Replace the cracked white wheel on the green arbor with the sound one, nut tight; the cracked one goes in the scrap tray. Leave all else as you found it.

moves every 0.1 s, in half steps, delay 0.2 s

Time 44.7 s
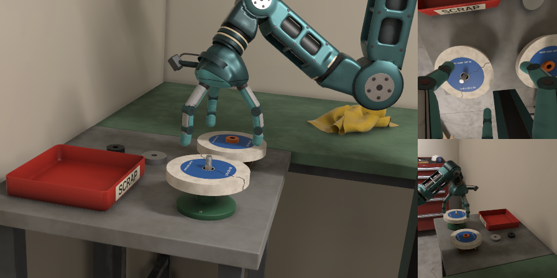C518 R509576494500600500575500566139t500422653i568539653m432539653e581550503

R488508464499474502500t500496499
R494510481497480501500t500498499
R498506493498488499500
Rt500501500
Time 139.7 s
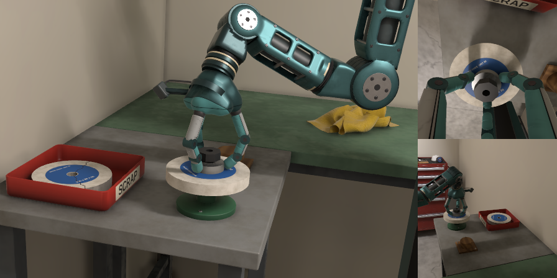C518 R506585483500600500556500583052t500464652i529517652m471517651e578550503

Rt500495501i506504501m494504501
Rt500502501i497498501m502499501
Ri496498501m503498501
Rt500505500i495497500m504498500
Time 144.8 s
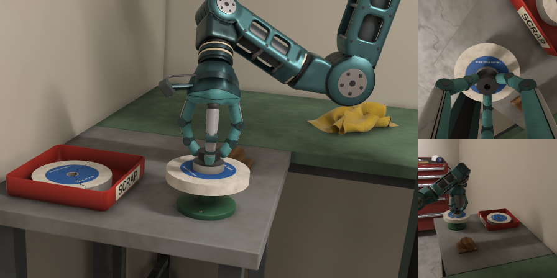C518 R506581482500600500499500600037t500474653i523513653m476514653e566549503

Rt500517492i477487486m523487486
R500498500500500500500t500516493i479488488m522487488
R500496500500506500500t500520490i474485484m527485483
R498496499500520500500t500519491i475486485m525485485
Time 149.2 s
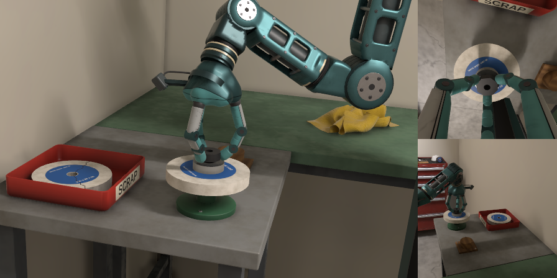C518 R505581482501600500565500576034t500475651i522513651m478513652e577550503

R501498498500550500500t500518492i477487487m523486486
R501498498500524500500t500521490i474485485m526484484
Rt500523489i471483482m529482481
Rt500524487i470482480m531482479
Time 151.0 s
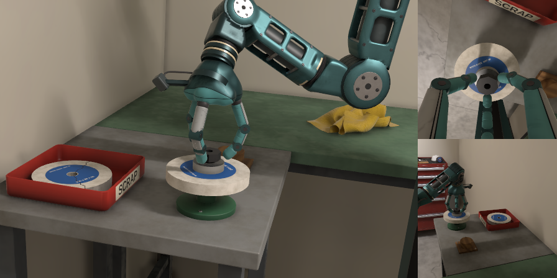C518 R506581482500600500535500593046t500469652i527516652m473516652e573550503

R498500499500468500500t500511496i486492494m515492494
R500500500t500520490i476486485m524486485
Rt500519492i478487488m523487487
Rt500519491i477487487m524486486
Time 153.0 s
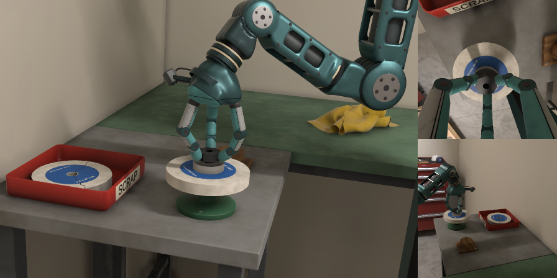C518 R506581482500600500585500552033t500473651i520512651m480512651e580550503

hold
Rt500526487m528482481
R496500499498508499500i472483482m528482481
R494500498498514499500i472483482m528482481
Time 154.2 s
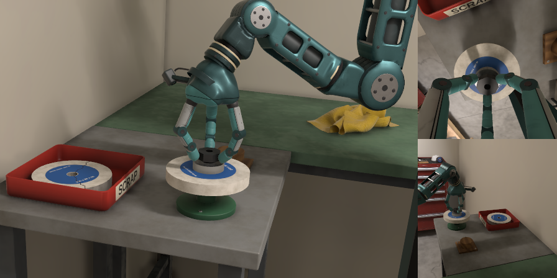C518 R505581482501600500588500548040t500470651i523514651m476514652e580550503

Rt500495501i508505501m491505500
Ri503502501m496502501
R500500500t500495501i504502501m496503501
R500496500t500493500i505503500m495503500
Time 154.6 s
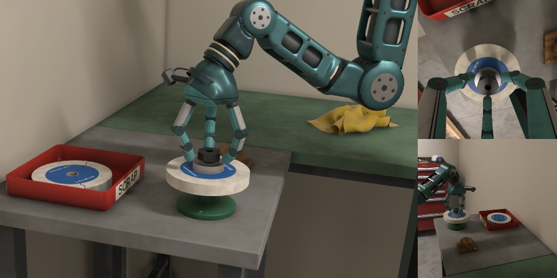C518 R505581482500600500588500548057t500464652i532519652m467519652e580550503

R500488500t500495500m496502500
R500474500t500492500i507504500m493504500
R500460500500498504500t500497500i503502500m497502500
R498454499500496513500t500492500i507504500m494504500
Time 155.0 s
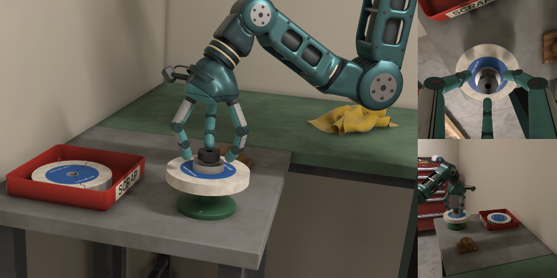C518 R505578482500600500588500548070t500456653i538522652m462522652e578550503

R493450497497494518500t500489500i510506500m491505500
R486448497495492524500t500484500i514508500m486508500
R476450495496492528500i511507500
R469456493497492531500t500493500
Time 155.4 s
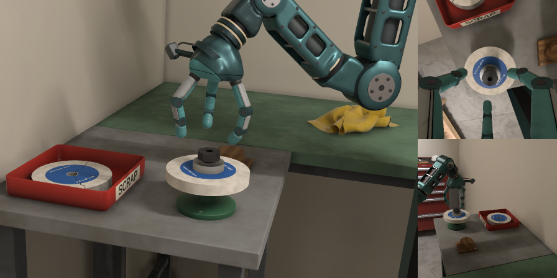C518 R503567482487599498585512551094t500444653i548528653m453527652e578550503

R465460491496490533500m497502500
R461466490496490533500
R461472490496490535500
R463478490496490535500
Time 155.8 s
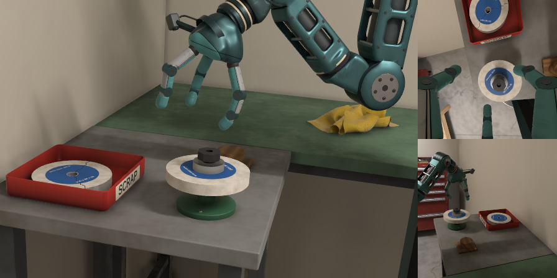C518 R496559480468594494577530556109t500437653i554531653m446531652e580550503

R469482493496490535500
R473486492496490535500
R477492494496490533500
R481500495497490531500
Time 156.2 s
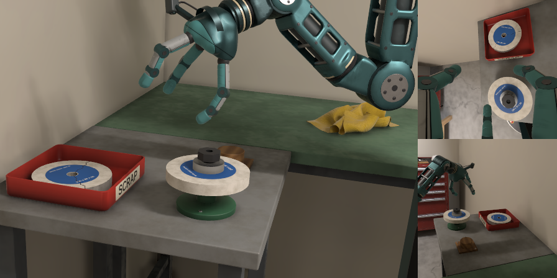C518 R488554478446583489563549560109t500437653i554531653m445532652e585550504

R488506498496492528500
R496508499495494526500
R499506502497496520500
hold
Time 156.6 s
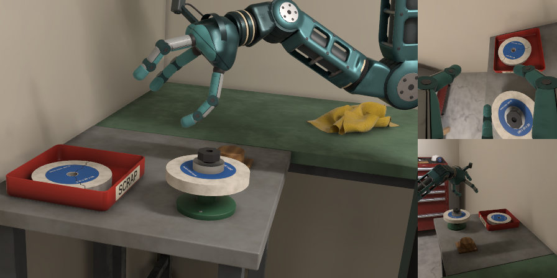C518 R484554477430569482547563562109t500437653i554531653m445532652e593549505

hold
hold
hold
hold
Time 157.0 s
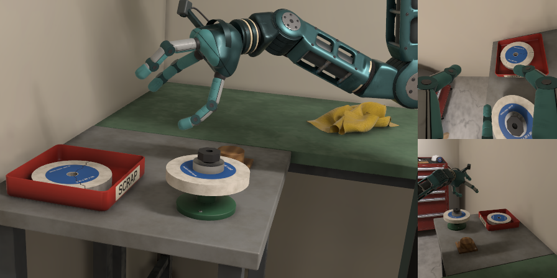C518 R484554477426564481542567562109t500437653i554531653m445532652e597549505

hold
hold
hold
hold
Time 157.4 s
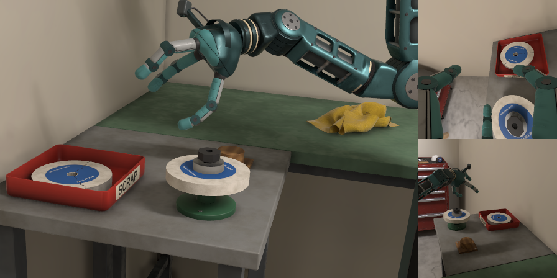C518 R484554477426564481542567562109t500437653i554531653m445532652e597549505

hold
hold
hold
hold
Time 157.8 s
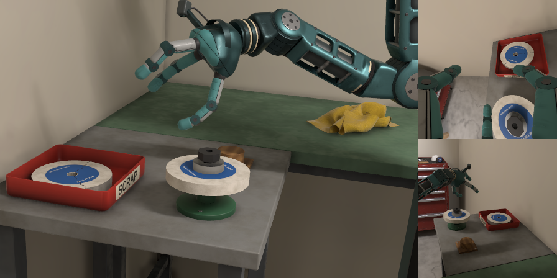C518 R484554477426564481542566562109t500437653i554531653m445532652e597549505

done
